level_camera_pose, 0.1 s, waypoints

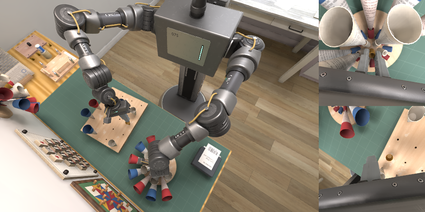R -219 723 245, 23 95 -23, -97 20 -14, 0. L -62 842 23, -9 100 5, 47 0 88, 15. Base. Camera 925, -6 91 40, 100 7 0
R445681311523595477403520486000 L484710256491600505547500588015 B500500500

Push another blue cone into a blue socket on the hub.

R441681318517597483402515484002 L484711256491599506547499588010
